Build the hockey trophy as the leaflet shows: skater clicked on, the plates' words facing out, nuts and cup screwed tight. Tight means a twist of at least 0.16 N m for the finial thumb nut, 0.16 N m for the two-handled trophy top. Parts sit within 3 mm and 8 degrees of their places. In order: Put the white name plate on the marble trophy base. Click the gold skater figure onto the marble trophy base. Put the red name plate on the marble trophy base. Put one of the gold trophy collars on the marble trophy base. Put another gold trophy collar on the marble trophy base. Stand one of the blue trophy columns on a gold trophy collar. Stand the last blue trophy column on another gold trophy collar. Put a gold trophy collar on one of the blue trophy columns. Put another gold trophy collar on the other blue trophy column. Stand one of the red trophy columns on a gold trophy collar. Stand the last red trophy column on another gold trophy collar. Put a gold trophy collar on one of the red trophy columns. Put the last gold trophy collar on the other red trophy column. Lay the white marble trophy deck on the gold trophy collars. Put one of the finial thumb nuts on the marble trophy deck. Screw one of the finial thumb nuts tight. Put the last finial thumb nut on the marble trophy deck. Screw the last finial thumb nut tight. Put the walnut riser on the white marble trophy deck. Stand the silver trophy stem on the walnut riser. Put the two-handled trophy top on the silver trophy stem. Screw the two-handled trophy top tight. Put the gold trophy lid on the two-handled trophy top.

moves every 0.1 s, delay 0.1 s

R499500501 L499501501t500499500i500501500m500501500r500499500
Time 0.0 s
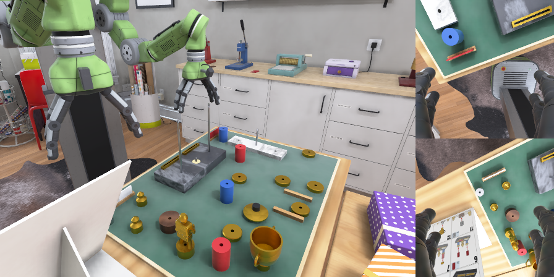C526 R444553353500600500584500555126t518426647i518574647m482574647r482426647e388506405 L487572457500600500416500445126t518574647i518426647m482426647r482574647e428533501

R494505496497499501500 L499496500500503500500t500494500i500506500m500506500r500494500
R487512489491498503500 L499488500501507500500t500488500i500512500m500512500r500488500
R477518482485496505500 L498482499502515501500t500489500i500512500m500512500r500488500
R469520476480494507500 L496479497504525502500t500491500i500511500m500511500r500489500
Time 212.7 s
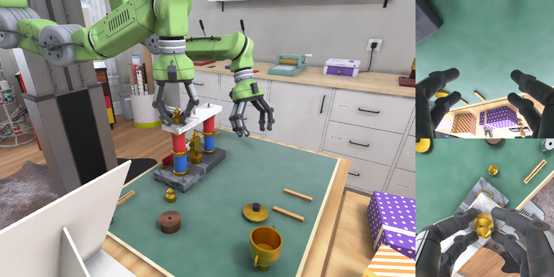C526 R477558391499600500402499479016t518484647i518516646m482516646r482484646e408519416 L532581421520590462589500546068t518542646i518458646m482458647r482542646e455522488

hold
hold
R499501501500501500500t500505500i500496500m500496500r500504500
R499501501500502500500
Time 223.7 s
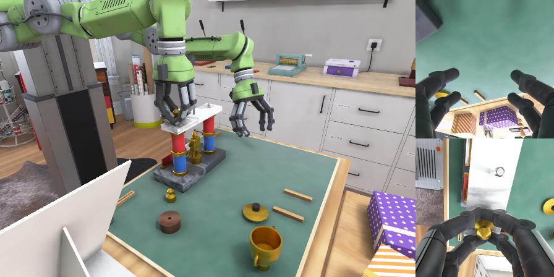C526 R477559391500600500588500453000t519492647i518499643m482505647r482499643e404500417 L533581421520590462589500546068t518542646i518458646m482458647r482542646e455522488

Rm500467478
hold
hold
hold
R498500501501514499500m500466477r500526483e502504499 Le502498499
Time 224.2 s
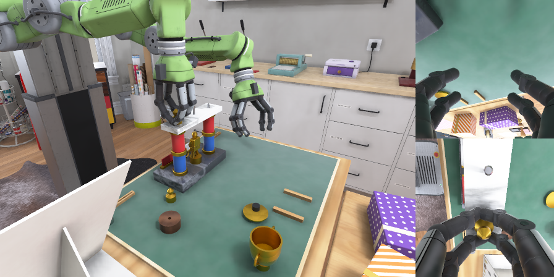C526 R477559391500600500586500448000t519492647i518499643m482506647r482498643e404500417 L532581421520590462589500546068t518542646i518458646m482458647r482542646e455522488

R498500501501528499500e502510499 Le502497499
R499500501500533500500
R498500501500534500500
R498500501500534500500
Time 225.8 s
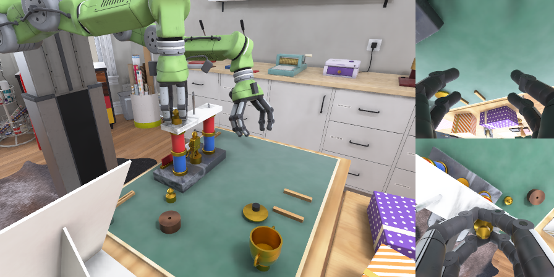C526 R477558391500600500493500400000t519489648i518497643m482508648r482501643e404499417 L532581421520590462589500546068t518542646i518458646m482458647r482542646e455521488

R500501501500537499500
R500501501500524499500
hold
R500501501500503500500
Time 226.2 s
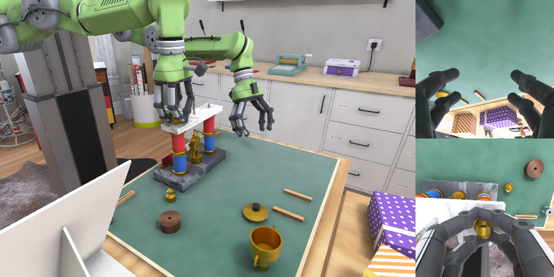C526 R477558391500600499447499415000t519489648i518497643m482509648r482501643e404498417 L532581421520590462589500546068t518542646i518458646m482458647r482542646e455521488

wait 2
Ri500477484r500523485
Rt500519490i500486491m500473484r500514491
Rt500504496i500505500m500493494r500496500
Rt499494499i500519504m500508499r500482504
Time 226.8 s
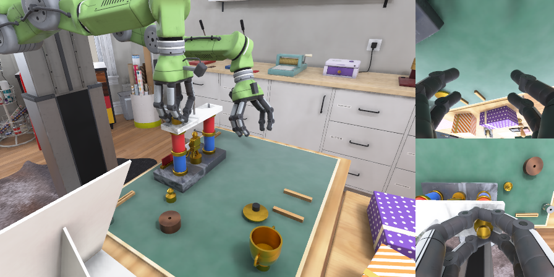C526 R477558391500600499446499416000t519489648i518497643m482509648r482501643e404498417 L532581421520590462589500546068t518542646i518458646m482458647r482542646e455521488

Rt499493499i500521504m500509499r500481504
Ri500523505r500477505
Rt500497500i500519503r500479504
Ri500506501r500490502
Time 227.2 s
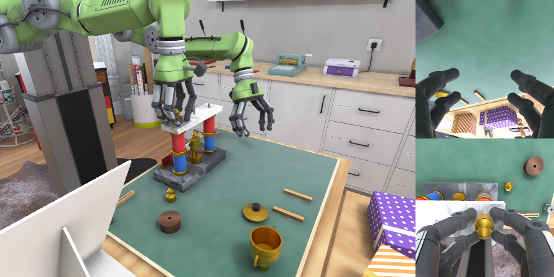C526 R477558391500600499445499416019t518482646i518517646m482517646r482483646e404498417 L532581421520590462589500546068t518542646i518458646m482458647r482542646e455521488

Ri500500501r500500501
Ri500497500r500504500
Rr500505500
Rr500504499
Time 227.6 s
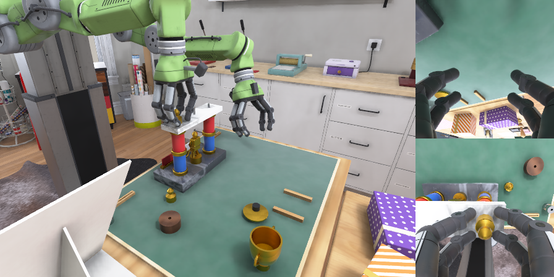C526 R477559391500600499445499416022t518482646i518520647m482518647r482480647e404498417 L532581421520590462589500546068t518542646i518458646m482458647r482542646e455521488

hold
Rr500500499
R499499500500499500500r500499500
R499492500500497500500
R499483501501493500500
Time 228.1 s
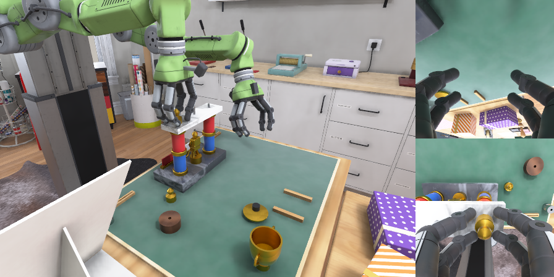C526 R477558391500600499446499416022t518482646i518519647m482518647r482482646e404498417 L532581421520590462589500546068t518542646i518458646m482458647r482542646e455521488

R499473501501483500500
R498468499500473501500
R495473492500466502500
R491481484501462503500
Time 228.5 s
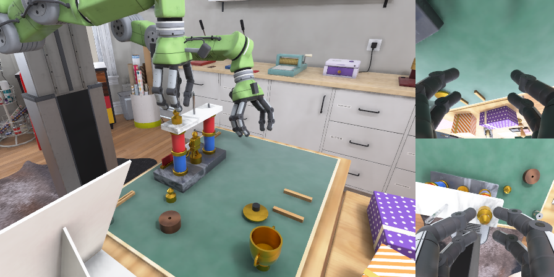C526 R477548391500600500468500405022t518482646i518519647m482518647r482482646e405494417 L532581421520590462589500546068t518542646i518458646m482458647r482542646e455521488

R486495474501462505500
R482508466500462505500
R479516461499462505500
R477519461498462504500
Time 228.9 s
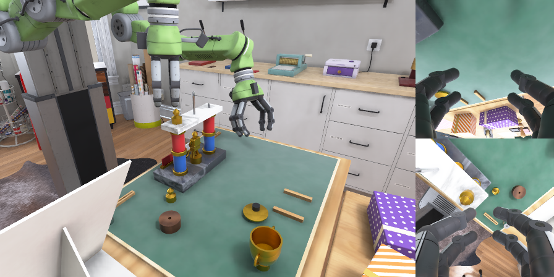C526 R472544380494600499525500403022t518482646i518519647m482518647r482482646e406494412 L532581421520590462589500546068t518542646i518458646m482458647r482542646e455521488

R476516464497461503500
R476512468498461501500
R476508471499461500500
R475506474499461500500
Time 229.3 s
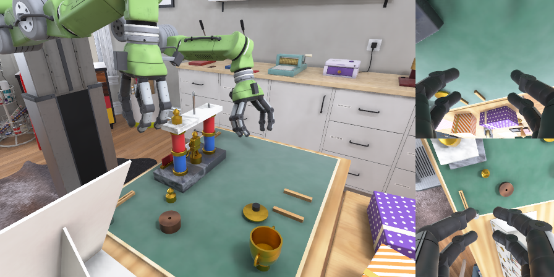C526 R463551363493599492574500433022t518482646i518519647m482518647r482482646e402504407 L532581421520590462589500546068t518542646i518458646m482458647r482542646e455521488

R476504476500461500500
R477505478501462500500
R478508479501462500500
R480514482501462500500
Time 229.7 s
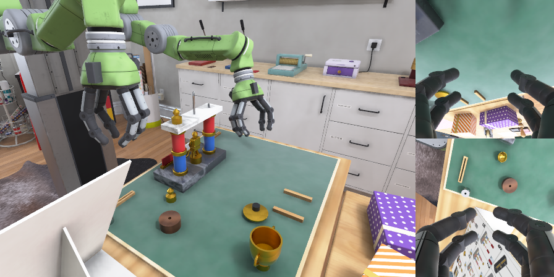C526 R453553352499599490599500485022t518482646i518519647m482518647r482482646e395511405 L532581421520590462589500546068t518542646i518458646m482458647r482542646e455521488

R486525488500466501500
R492534494500471500500
R496533498499479500500
R498526500499488500500
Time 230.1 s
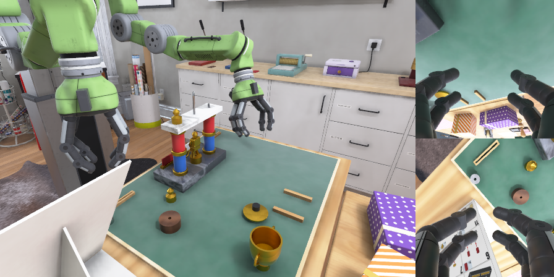C526 R448563346503600492593500536022t518482646i518519647m482518647r482482646e391520403 L532581421520590462589500546068t518542646i518458646m482458647r482542646e455521488

R499514501499495500500
hold
hold
hold
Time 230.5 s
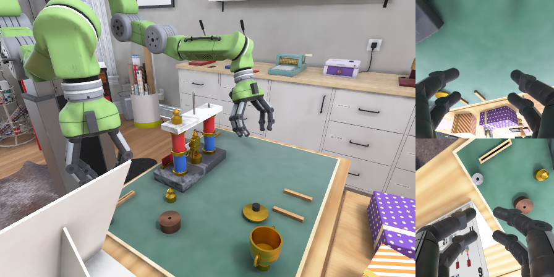C526 R447570345504600492589500546022t518482646i518519647m482518647r482482646e390524403 L532581421520590462589500546068t518542646i518458646m482458647r482542646e455521488

hold
B500497504
B499488517
R499501500 B497475535
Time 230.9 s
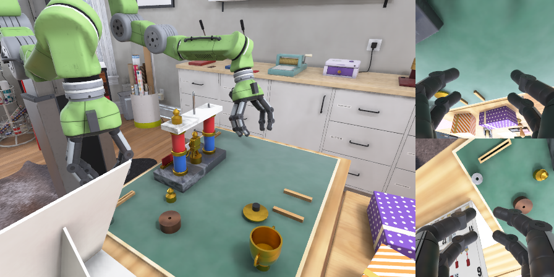C526 R448570346504600491588500547022t518482646i518519647m482518647r482482646e390524403 L533581422520590462588500547068t518542646i518458646m482458647r482542646e455521488

B496464550
B497458559
B497455562
B497458559
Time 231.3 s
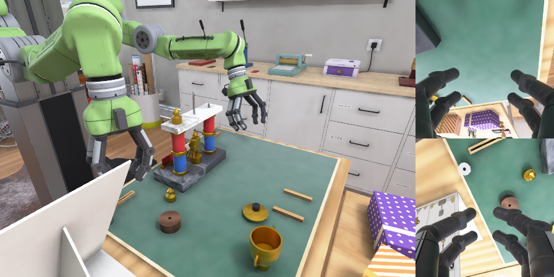C526 R459570346506600492580500560022t518482646i518519647m482518647r482482646e393524395 L530581435526590466580500560068t518542646i518458646m482458647r482542646e445521488

B497465550
B498475536
B499487518
B498493511
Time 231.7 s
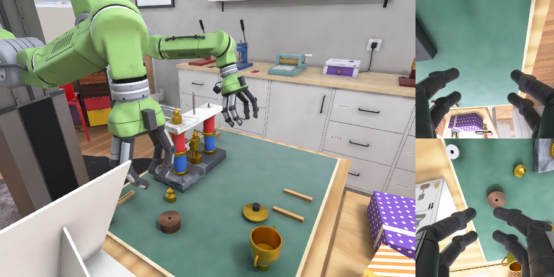C526 R468570347507600493571500570022t518482646i518519647m482518647r482482646e397524387 L527581444531590470571499570068t518542646i518458646m482458647r482542646e434521486

B494488520
B489476537
B486465552
B484459560
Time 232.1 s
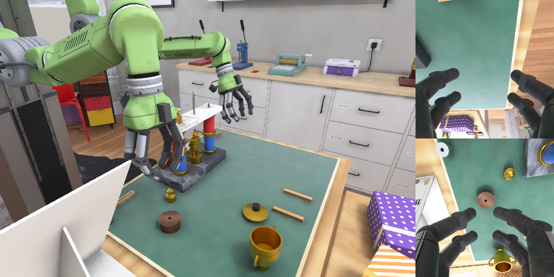C526 R473570353507600493565501576022t518482646i518519647m482518647r482482646e397524385 L523582455533590471565501576068t518542646i518458646m482458647r482542646e427521486

B483458562
B484461558
B488468548
B492479533
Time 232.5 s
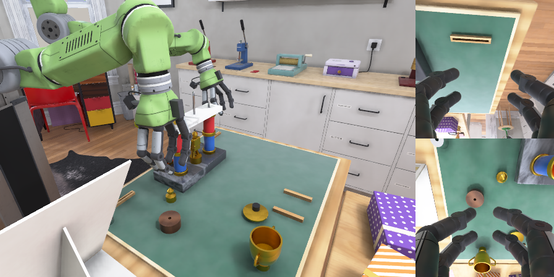C526 R477570357508600496550500586022t518482646i518519647m482518647r482482646e398524378 L508580467538590479550499586068t518542646i518458646m482458647r482542646e410521483

B496491515
hold
hold
hold
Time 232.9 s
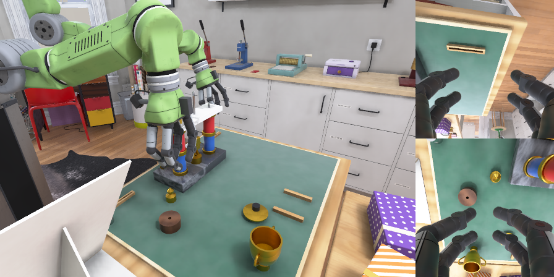C526 R480570361508600495547500589022t518482646i518519647m482518647r482482646e400524376 L506581471538590480547500589068t518542646i518458646m482458647r482542646e405521482

hold
hold
hold
hold
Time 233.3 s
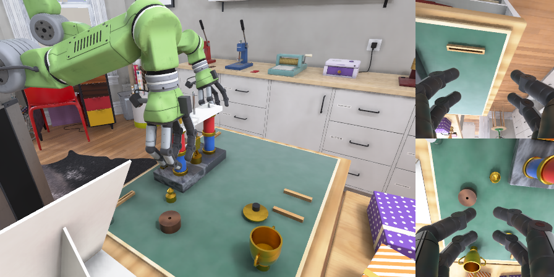C526 R479570361508600495547500588022t518482646i518519647m482518647r482482646e399524376 L506581471538590480547500588068t518542646i518458646m482458647r482542646e404521482

hold
hold
R499496501500495500500
R498493500500488500500
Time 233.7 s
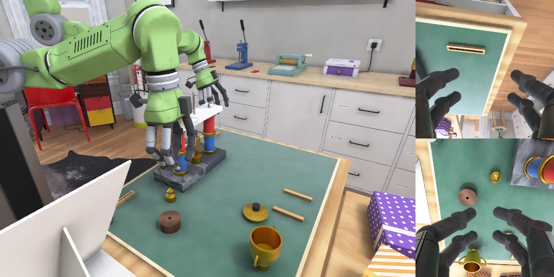C526 R479570361508600496546500589022t518482646i518519647m482518647r482482646e399524376 L506581471538590480547500588068t518542646i518458646m482458647r482542646e404521482

R497499501500479500500
R497509503500472500500
R496518504500466500500
R496523506500463501500
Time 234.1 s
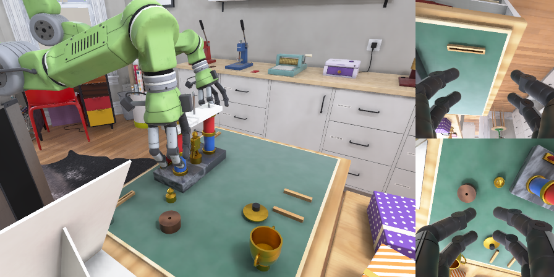C526 R479571361509600499512500599022t518482646i518519647m482518647r482482646e399525375 L506581471538590480547500588068t518542646i518458646m482458647r482542646e404521482

R495525507500462501500
R495526507500462500500
R494526508500462500500
R493525510500463500500
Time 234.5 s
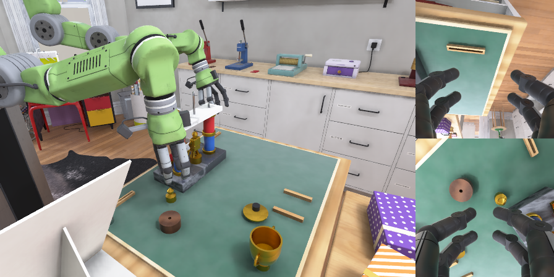C526 R477582364507600504456500590022t518482646i518519647m482518647r482482646e397531376 L506581471538590480547500588068t518542646i518458646m482458647r482542646e404521482

R491522513500467500500
R489518515499472500500
R491516512499479500500
R494515507500486500500
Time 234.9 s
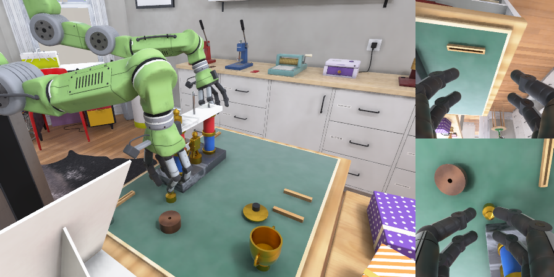C526 R473591370504600506420500560022t518482646i518519647m482518647r482482646e394536377 L506581471538590480547500588068t518542646i518458646m482458647r482542646e404521482

R497510503500493500500
hold
hold
R499500500500500500500
